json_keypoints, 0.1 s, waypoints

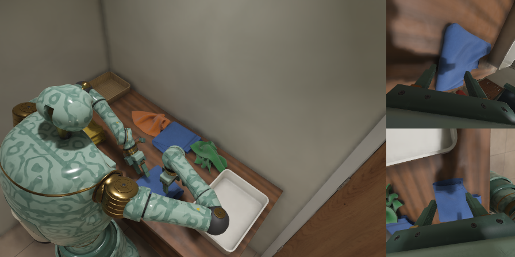R 337 -239 142, 1 -1 -100, -100 0 -1, 70. L 333 -66 58, -4 -58 -82, -5 -82 58, 68. Base. Camera -179 -615 1249, 57 34 -75, 61 -78 10
{"right": {"points": [335.7, -238.5, 261.9, 382.0, -239.3, 142.4, 292.1, -239.6, 141.4]}, "left": {"points": [337.1, 3.3, 156.5, 330.3, -101.4, 83.7, 334.9, -30.1, 33.2]}, "base": [0.0, 0.0, 0.000]}

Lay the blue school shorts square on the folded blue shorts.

{"right": {"points": [335.9, -238.6, 262.3, 382.2, -239.2, 142.8, 292.3, -239.8, 141.8]}, "left": {"points": [337.6, -4.9, 137.2, 329.6, -109.5, 64.2, 335.1, -38.1, 13.8]}, "base": [0.4, -0.1, 0.000]}
